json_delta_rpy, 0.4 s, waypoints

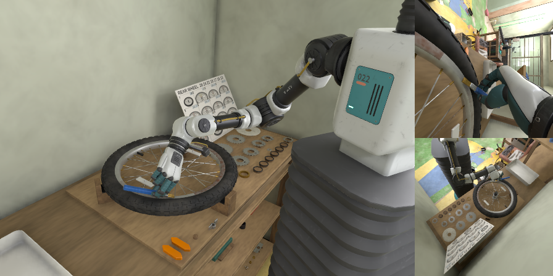R 450 -334 914, 61 -13 -78, 21 98 1, 9, tips 15 33 125, 23 56 126, 7 57 125, -10 43 56, -22 42 51. Base. Camera 645 387 1477, -40 -80 -45, -90 43 4

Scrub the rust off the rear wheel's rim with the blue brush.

{"arm": {"position": {"x": 46.5, "y": -38.9, "z": 0.1}, "rotation": {"roll": -0.3, "pitch": -0.3, "yaw": -17.0}, "grip": 0.00, "thumb": {"thumb_x": 3.0, "thumb_y": 19.5, "thumb_z": -7.0}, "index": {"index_x": -2.0, "index_y": -10.5, "index_z": -4.1}, "middle": {"middle_x": -1.0, "middle_y": -9.0, "middle_z": -4.0}, "ring": {"ring_x": -0.1, "ring_y": 0.1, "ring_z": -0.1}, "little": {"little_x": 0.8, "little_y": -0.8, "little_z": 0.7}}}
